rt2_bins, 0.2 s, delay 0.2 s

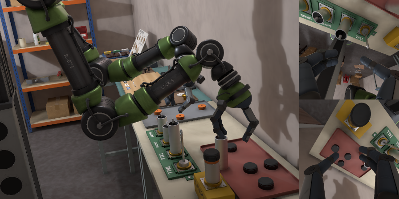R 516 -365 1020, -2 2 -100, -62 79 3, 48, tips 0 -34 145, 12 32 146, -12 32 146. L 432 -139 1041, -39 3 -92, 14 -99 -9, 48, tips 0 33 130, 12 -32 130, -12 -32 131. Base. Camera 68 -1099 1439, 27 91 -33, 94 -31 -10

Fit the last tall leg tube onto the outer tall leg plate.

0 128 130 128 128 128 129 156 128 128 128 128 128 128 128 128 128 135 164 128 130 114 145 157 128 128 128 128 128 128 128 128 128 128 128 128
